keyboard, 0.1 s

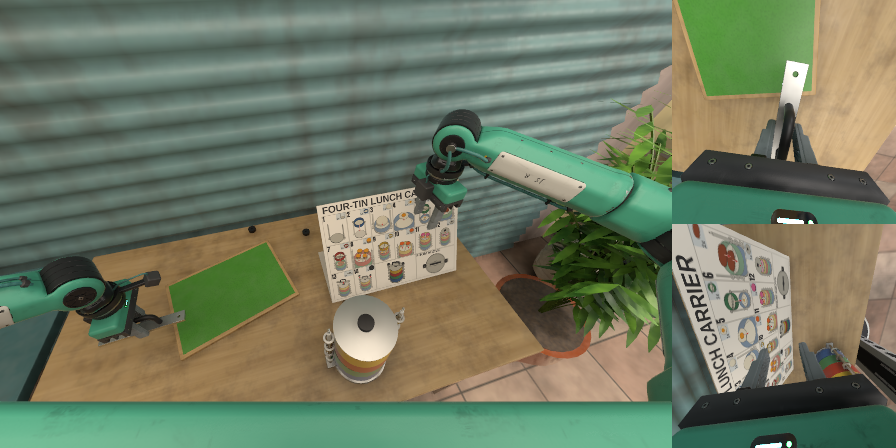R 215 434 414, 0 100 0, 38 0 -93, 43. L -451 595 213, 0 100 1, 34 1 -94, 25. Base. Head 0 48. Camera 717, 0 74 67, 100 0 0

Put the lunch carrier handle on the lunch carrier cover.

L> d25 r9 w4 x13
